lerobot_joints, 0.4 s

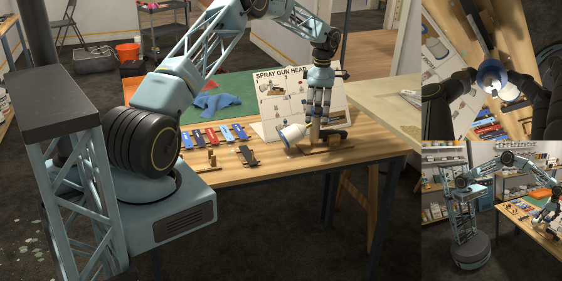R joints -30 60 -20 62 20 62 144, 873 299 978, -1 0 -100, -70 -71 1, 45, tips 0 -35 176, 30 96 176, 0 33 178, -30 94 176. Torso joints 592. Base. Camera -149 -696 1628, 42 76 -49, 87 -50 -4
{"j1.pos": -29.6, "j2.pos": 60.5, "j3.pos": -19.8, "j4.pos": 61.5, "j5.pos": 20.2, "j6.pos": 61.7, "j7.pos": 143.9, "grip.pos": 29, "thumb_x.pos": 0.0, "thumb_y.pos": -35.0, "thumb_z.pos": 175.9, "index_x.pos": 30.3, "index_y.pos": 96.2, "index_z.pos": 175.8, "middle_x.pos": 0.0, "middle_y.pos": 33.2, "middle_z.pos": 178.0, "ring_x.pos": -30.3, "ring_y.pos": 94.3, "ring_z.pos": 176.4, "t1.pos": 592.2, "forward.pos": 0.0, "left.pos": 0.0, "turn_left.pos": 0.0}

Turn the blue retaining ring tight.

{"j1.pos": -28.3, "j2.pos": 60.0, "j3.pos": -17.1, "j4.pos": 61.7, "j5.pos": 17.5, "j6.pos": 61.2, "j7.pos": 132.1, "grip.pos": 32, "thumb_x.pos": 0.0, "thumb_y.pos": -38.0, "thumb_z.pos": 175.9, "index_x.pos": 30.3, "index_y.pos": 97.0, "index_z.pos": 175.8, "middle_x.pos": 0.0, "middle_y.pos": 35.3, "middle_z.pos": 177.9, "ring_x.pos": -30.3, "ring_y.pos": 95.7, "ring_z.pos": 176.3, "t1.pos": 592.2, "forward.pos": 0.0, "left.pos": 0.0, "turn_left.pos": 0.0}
